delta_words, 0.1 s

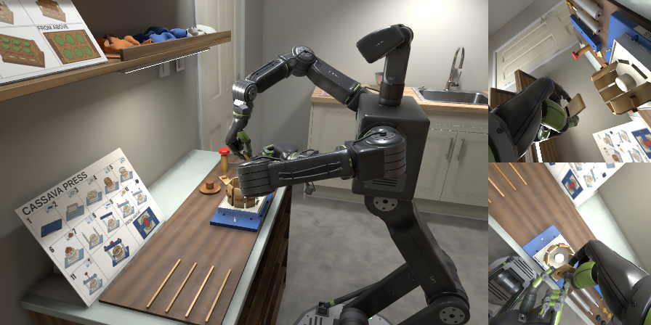R 11 466 1111, 51 86 0, -86 51 1, 0, tips 15 37 124, 16 55 125, 7 44 69, -10 40 61, -21 39 55. L 39 496 1111, -99 17 2, -2 0 -100, 19, tips 14 -23 125, 14 -69 125, 7 -45 62, -10 -43 56, -22 -42 51. Base. Camera 699, 0 40 91, 100 0 0

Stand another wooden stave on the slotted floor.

R right 0t501512496i502489496m500500497r500500497l500500498 L right 2 up 1 open 5t500504500i500496500m500500500r500500500l501501501 B500500500
